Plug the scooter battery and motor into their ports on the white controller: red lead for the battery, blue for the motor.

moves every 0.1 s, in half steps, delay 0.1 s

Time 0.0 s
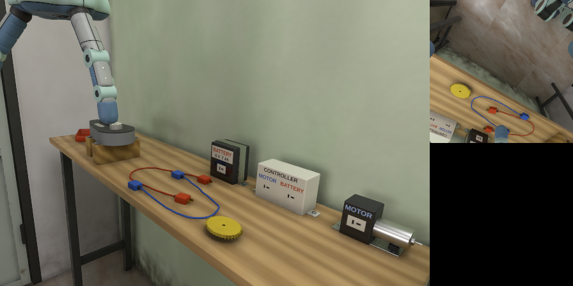C515 R460514335500600500424499565142t500418647i571541647m429541647e382412337

hold
B504499500
B514495500
B528491500
B541487500
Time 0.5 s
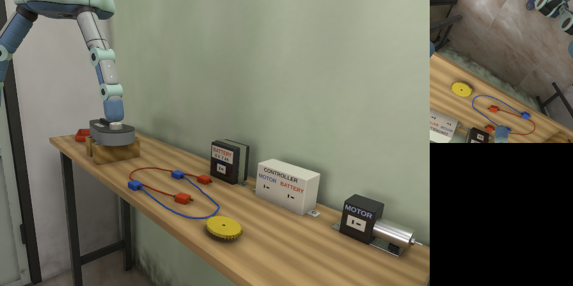C515 R463513336500600501424500565142t500418647i571541647m429541647e384412338

B550484500
B554483500
B556482500
B553483500
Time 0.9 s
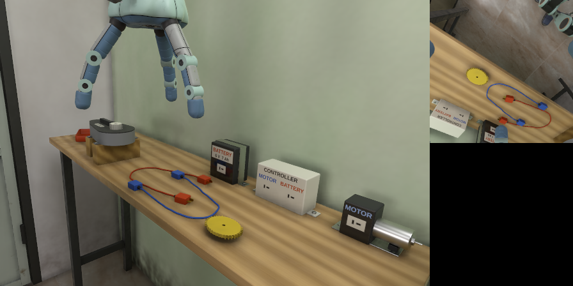C515 R484514349500600501424499565142t500418647i571541647m429541647e403412350

B547485500
B538488500
B526492500
B512496500
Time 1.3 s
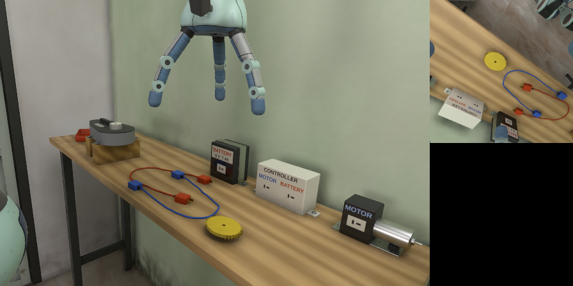C515 R502514361499600500424499565142t500418647i571541647m429541647e422412361

hold
hold
hold
hold
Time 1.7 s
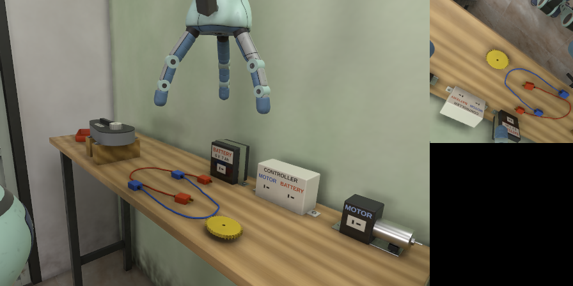C515 R502514361500600501424499565142t500418647i571541647m429541647e424412363

hold
hold
hold
Rt500498498i499500499m501500499
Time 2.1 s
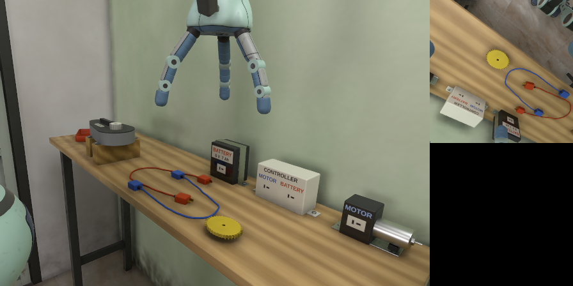C515 R502514361500600500424499565142t500418647i571541647m429541647e424412363

Rt500510503i488493504m512493504
Rt500511504i484491505m516491505
Rt500512503i484491504m516491504
Rt500507501i484491503m516491503
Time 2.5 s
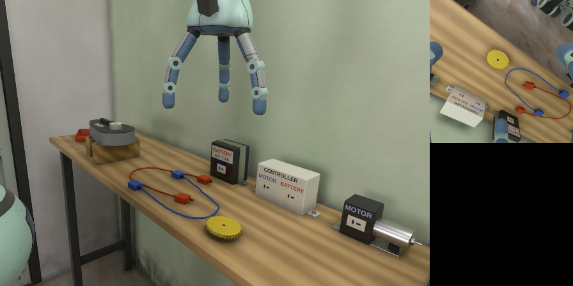C515 R502514361500600500424499565123t500427649i559534650m441534650e424412363

Rt500505501i484491502m516491502
Rt500506501i484491501m516491501
Rt500506500i484491499m516491499
Rt500505499i484491498m516491498
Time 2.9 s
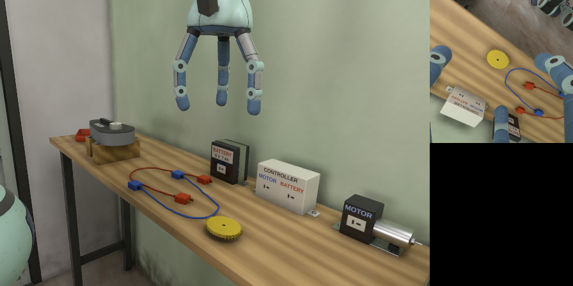C515 R502514361500600500424499565088t500435651i540523653m460523653e424412363

Rt500506499i486492498m514492498
Rt500509499i488493499m512493499
Rt500510498i489493498m511493498
Rt500510498i489493498m511493498
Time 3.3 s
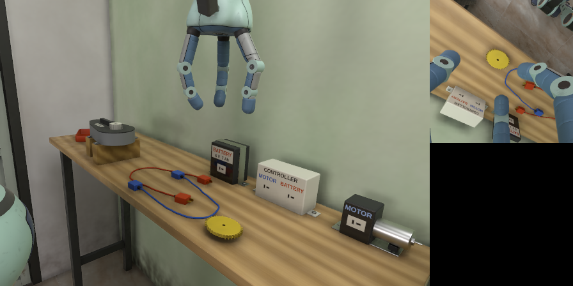C515 R502514361500600500424499565056t500445649i523513651m477513651e424412363

R502502500498500500500t500508497i489493497m511493497
R506508501494498497500i489494497m511494497
R512514502490496497500
R518520502485494494500
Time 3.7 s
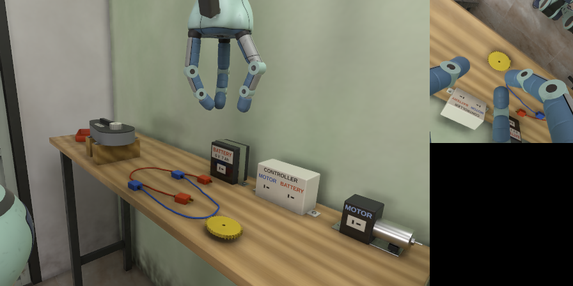C515 R503515361501600497424502564029t500455646i510506648m490506648e425412363

R526526505481492490500
R534532514478488485500t500500501
R541534527476484483500
R549536543478480479500
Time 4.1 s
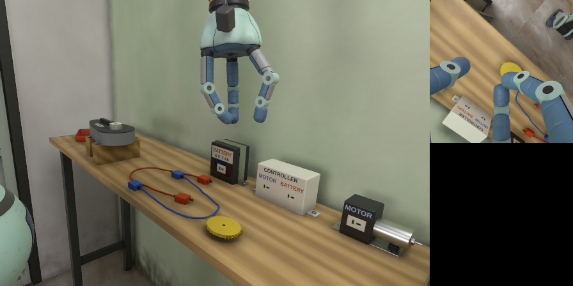C515 R510521363510598483420518557026t500455647i508504647m493504647e429413366

R554538563481472473500
R555542592488464470500
R547544623496458469500
R531548653504452470500
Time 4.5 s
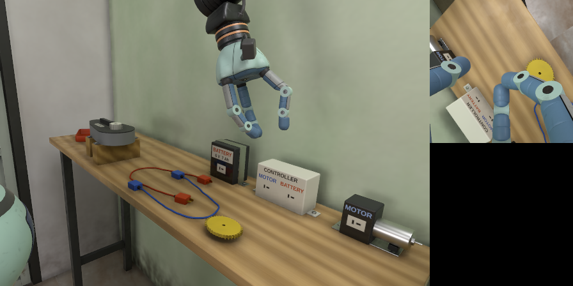C515 R522530379534591476415540535026t500455647i507504647m493504647e435417372

R506554686513444475500
R469562708520438486500
R425570720525432497500
R418554701532432502500
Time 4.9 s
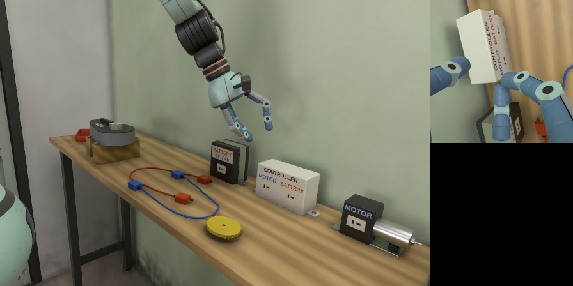C515 R520542422551586504414551502026t500455647i507504647m493504647e439423384

R462508656538436503500
R500470609540440505500
R504454577537440509500
R492468549528442516500
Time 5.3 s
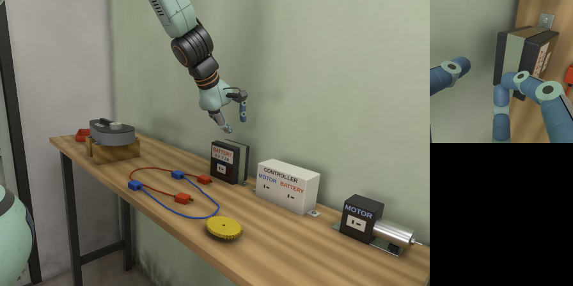C515 R512543455536580547418552475026t500455647i507504647m493504647e442427391

R486504516517450524500
R486536486508458533500
R483548462501464538500
R481546443495468538500
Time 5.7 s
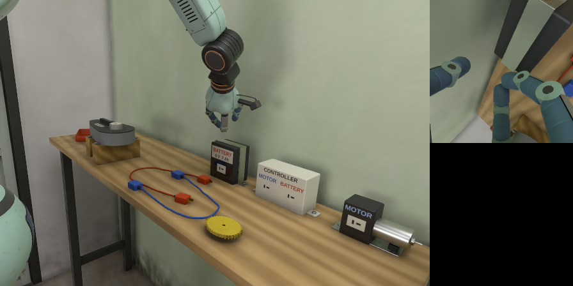C515 R507546457500578562422539451026t500455647i507504647m493504647e451432389

R478542433489472535500
R479536431486478532500
R480528433486482528500
R485520442487486523500
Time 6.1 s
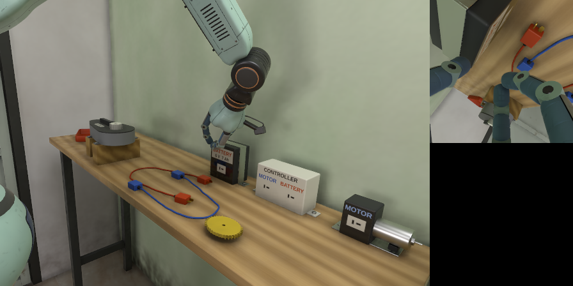C515 R501554443468579553426514434026t500455647i507504647m493504647e463442387

R490516452488490519500
R494510469492494513500
R496504483497496506500
R499500494498498502500
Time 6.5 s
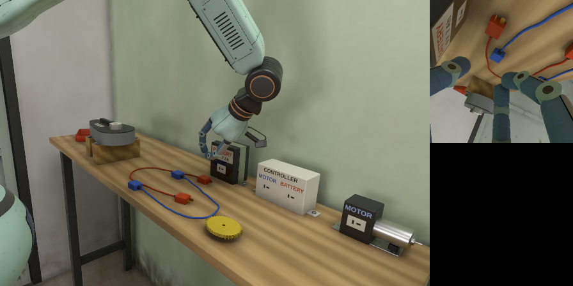C515 R499557433455578545430501429026t500455647i507504647m493504647e468447385

R500500500
hold
hold
R491508507
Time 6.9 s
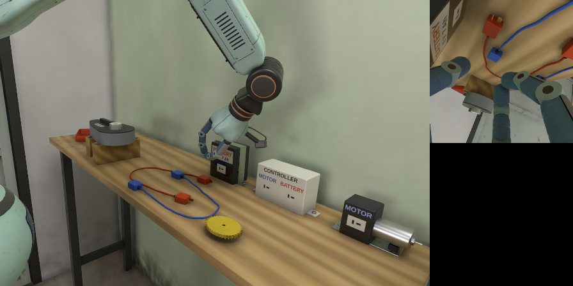C515 R499557433455578544430500429026t500455647i507504647m493504647e468447385

R480518514
R469528522
R458536527500498500500
R449544534
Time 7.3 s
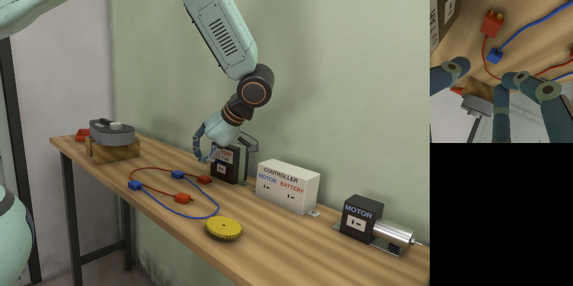C515 R494562437455578544430500428026t500455647i507504647m493504647e468447387

R445548537500498500500
R452542532
R460534525
R471524519
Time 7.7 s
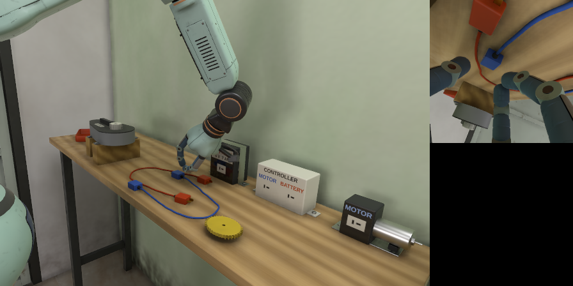C515 R482572444454578543431499427026t500455647i507504647m493504647e467450394

R482514512
R491508505
R498502502
hold
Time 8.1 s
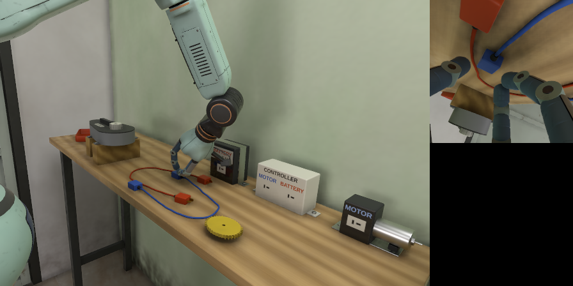C515 R479575446454578543431500427026t500455647i507504647m493504647e466452397

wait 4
R491504507
R482508516
R480520518
R484528514
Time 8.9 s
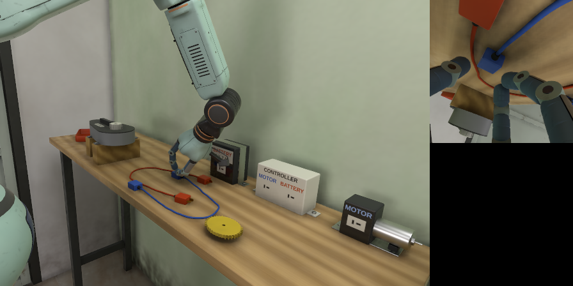C515 R477575448454578543431500427026t500455647i507504647m493504647e465452398

R491526507
R498518502
R500510500
hold
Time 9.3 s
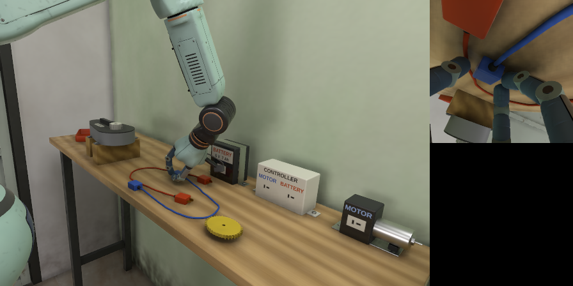C515 R475581449454578543431500427026t500455647i507504647m493504647e466455400

hold
hold
Rt500505500i495497500m505497500
hold
Rt500505499i494497499m506497499
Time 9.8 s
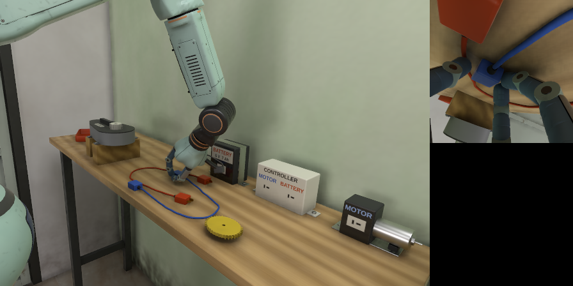C515 R475581449454578543431500427022t500458647i507503648m493503648e466456400

Rt500506499i493497498m507497498
Rt500505500
Rt500499500i495499498m505499498
Rt500508498i484492490m516492490
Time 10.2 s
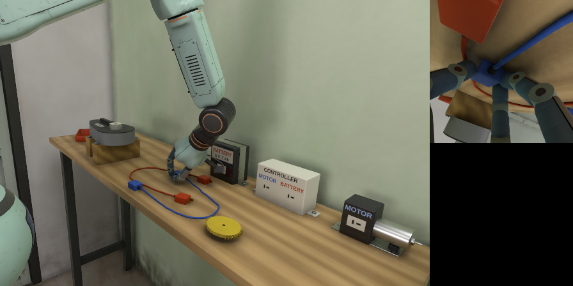C515 R475581449454578543431500427018t500462647i506502649m494502649e466456400

R500498500t500519494i474486479m527486479
R502484500502502500500t500526491i467483470m533483470
R504468497502506500500
R507460491500516500500t500525491i467484471m533484471
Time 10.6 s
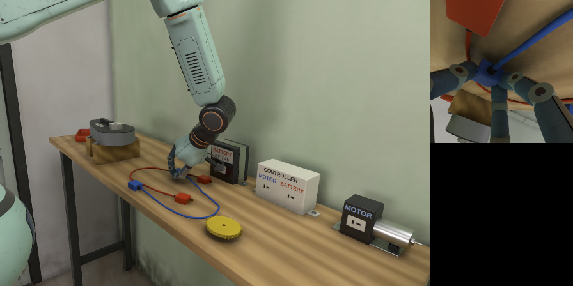C515 R475579450455578544430500428015t500464646i505500648m495500648e466455400

R510456487500524500500
R516458482500530500500
R523462479500534500500
R532472472500538500500
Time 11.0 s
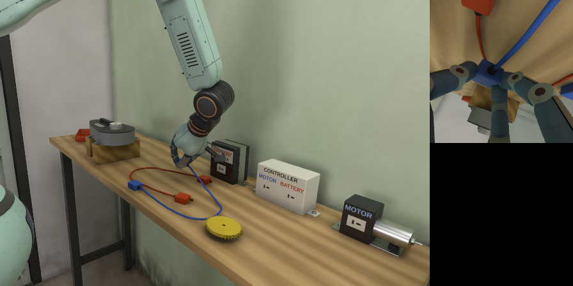C515 R479569446465578552418500443014t500464646i505500648m495500648e462446395

R535484466500538500500
R539494463500538500500
R541498463500538500500
R543500463500538500500
